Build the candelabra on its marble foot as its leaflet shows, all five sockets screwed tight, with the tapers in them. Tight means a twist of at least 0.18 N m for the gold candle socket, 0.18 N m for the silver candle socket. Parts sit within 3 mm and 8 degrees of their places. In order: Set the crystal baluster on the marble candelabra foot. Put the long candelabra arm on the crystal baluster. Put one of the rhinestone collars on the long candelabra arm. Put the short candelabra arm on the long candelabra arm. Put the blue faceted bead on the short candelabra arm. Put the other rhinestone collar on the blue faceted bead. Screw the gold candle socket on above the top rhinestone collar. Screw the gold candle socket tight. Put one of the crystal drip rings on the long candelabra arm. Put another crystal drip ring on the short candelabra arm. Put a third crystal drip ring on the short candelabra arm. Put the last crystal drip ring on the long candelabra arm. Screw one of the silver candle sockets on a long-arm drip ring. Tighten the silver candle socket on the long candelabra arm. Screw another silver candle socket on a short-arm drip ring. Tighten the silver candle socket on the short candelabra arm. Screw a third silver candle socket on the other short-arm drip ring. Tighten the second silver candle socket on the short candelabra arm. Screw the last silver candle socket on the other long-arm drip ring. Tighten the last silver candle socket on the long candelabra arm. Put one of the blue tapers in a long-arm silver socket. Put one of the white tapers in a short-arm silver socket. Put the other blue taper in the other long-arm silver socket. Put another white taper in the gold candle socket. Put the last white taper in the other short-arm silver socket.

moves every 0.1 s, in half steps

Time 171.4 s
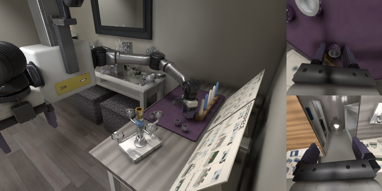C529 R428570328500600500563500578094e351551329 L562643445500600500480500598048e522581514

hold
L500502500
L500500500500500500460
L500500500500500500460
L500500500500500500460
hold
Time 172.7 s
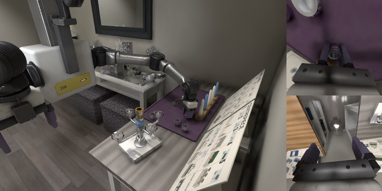C529 R428570328500600500563500578094e351551329 L563645445500600500480500598029e522582514

L487460481500492500500
L470448458500482500500
L453448436500470500500
L444448422500466500500
L444446420501464502500
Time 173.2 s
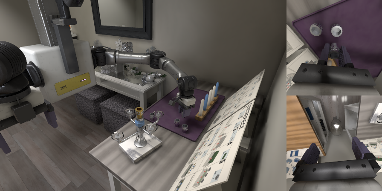C529 R428570328500600500563500578094e351551329 L551630430500600500458500591029e522577508

L444446422501464502500
L444446422500464500500
L444448422500464500500e493470439
L444448422500464500500
L444446422500464500500
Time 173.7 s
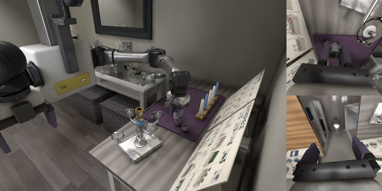C529 R428570328500600500563500578094e351551329 L536616409500600500429500571029e520570491

L444448422500464500500
L444446422500464500500
L444448422500464500500
L445448424500466500500
L443450425498466501500
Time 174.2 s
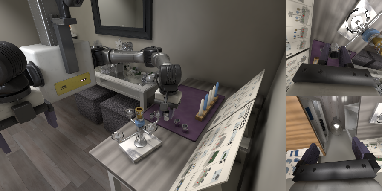C529 R428570328500600500563500578094e351551329 L522603390500600500411500546029e513562471

L433458433498464501500
L423470445500462500500
L412486462500462500500
L401502474500462500500
L396516489500464500500
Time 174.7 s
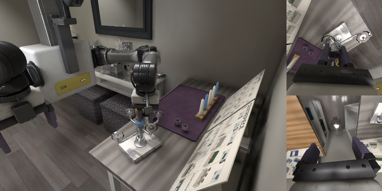C529 R428570328500600500563500578094e351551329 L497597376500600500400500508029e504558458

L395522498500466500500
L398528505501468502500e491504488
L403530509501472502500e491504486
L424524508500478500500
L447518506500484500500
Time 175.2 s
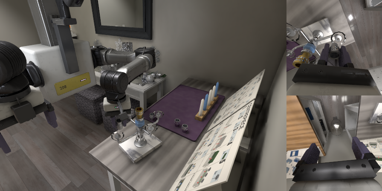C529 R428570328500600500563500578094e351551329 L474603378500600500401500484029e502559455

L474510503
L492502501501498502500
hold
L502500499
hold
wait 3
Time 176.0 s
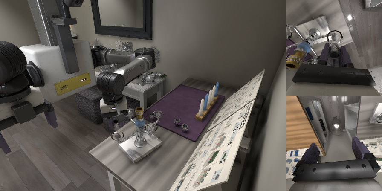C529 R428570328500600500563500578094e351551329 L470605378500600500402500481029e502560454

hold
L503504490499498498500
L506510481501498497500
L503514484
L500512494
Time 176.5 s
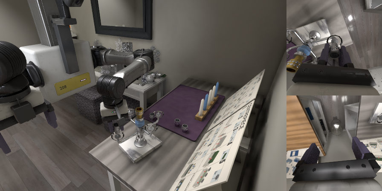C529 R428570328500600500563500578094e351551329 L471607375501600501402501480029e500561452

L500512500
L501512502
L500512500
L500512500
L500508500
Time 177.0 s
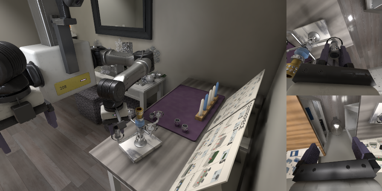C529 R428570328500600500563500578094e351551329 L471610375501600501402501480029e500563452

hold
hold
L502502499500544500500
L502502499500590500500
L500502500500606500500
L500502500500606500500
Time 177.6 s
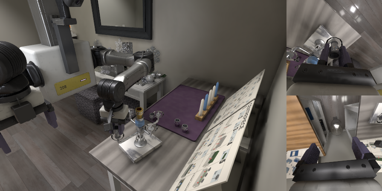C529 R428570328500600500563500578094e351551329 L471610375501600500403501522029e500564452

L500502500500606500500
L500502500500608500500
L500502500500608500500
L501502502500606500500
L501502502500606500500
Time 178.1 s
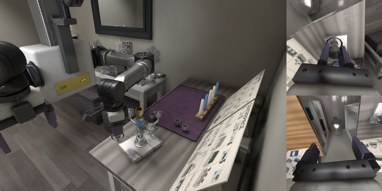C529 R428570328500600500563500578094e351551329 L471610375501600499476501597029e500565452

L499502503500606500500
L499502503500606500500
L499502503500606500500
L499502503500606500500
L499502503500606500500
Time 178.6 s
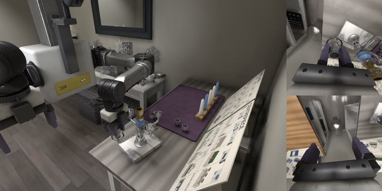C529 R428570328500600500563500578094e351551329 L471610375500600499562500579029e501566452

L499502503500606500500
L501502504500606500500
L501502504500606500500
L501502504500598500510
L501502504500562500508
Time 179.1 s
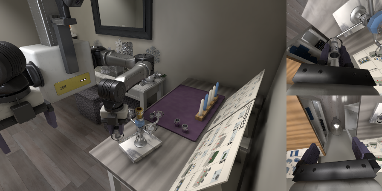C529 R428570328500600500563500578094e351551329 L471610375500600499600500491029e501567452

hold
hold
L500500500500500500500
hold
hold
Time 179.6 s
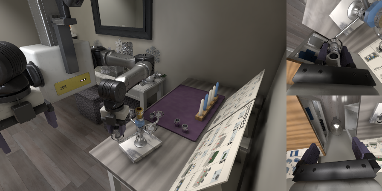C529 R428570328500600500563500578094e351551329 L471610375500600500596500473037e501567452

hold
hold
hold
L500500500500454500500
L500500500500408500500
L500500500500392500500
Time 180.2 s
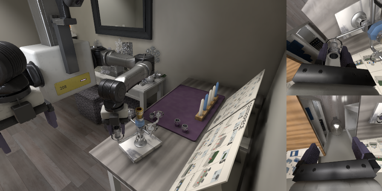C529 R428570328500600500563500578094e351551329 L471610375500600499599500517037e501567452

L500500500502392499500
L500500500501392502500
L500500500500392500500
L500500500500392500500
L500498500500392500500
